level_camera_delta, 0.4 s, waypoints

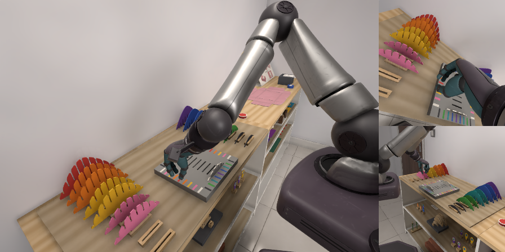R -56 399 436, -4 100 3, -75 -5 66, 14, tips 15 32 125, 24 61 126, 6 61 125, -10 40 66, -21 39 59. Base. Camera 524, -2 48 88, 100 5 0

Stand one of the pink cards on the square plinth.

R402511423501493500501t500500500i500500500m500500500r500500500l500500500 B500500500
